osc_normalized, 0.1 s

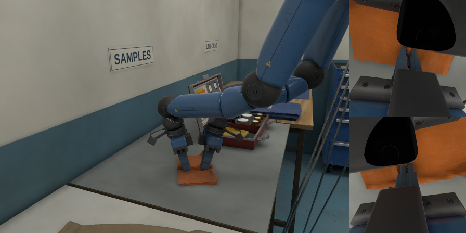R 425 118 17, 20 15 -97, 60 -80 0, 3. L 478 158 17, -19 -14 -97, -60 80 0, 8. Base. Camera 0 891 457, 56 -78 -28, -82 -57 -3

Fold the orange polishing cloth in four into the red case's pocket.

[0.004, 0.000, -0.006, 0.000, 0.000, 0.000, 0.98, 0.006, -0.001, 0.006, 0.000, 0.000, 0.000, 0.84, 0.000, 0.000, 0.000]
